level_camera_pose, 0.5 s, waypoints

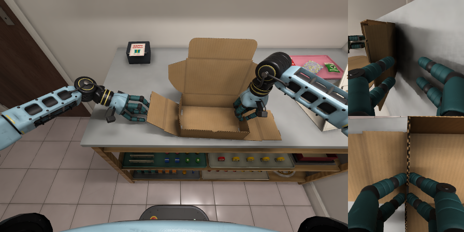R 271 485 348, 0 100 0, -100 0 3, 0, tips 19 -5 129, 19 10 130, -19 7 130, -19 -7 131. L -115 489 360, 85 53 -5, -53 85 3, 34, tips 18 26 131, 19 -25 131, -19 -25 131, -19 25 131. Base. Head 1 55. Camera 1340, 0 82 58, 100 0 0
R568621337500600500400500503000t500500500i500500500m500500500r500500500 L471622340585553495447585503034t500500500i500500500m500500500r500500500 B500500500 E500500

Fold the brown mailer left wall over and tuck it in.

Rt500508496i500490496m500488494r500513494 L482612340585553495447585503054t500510500i500490500m500490500r500510500 B500500499
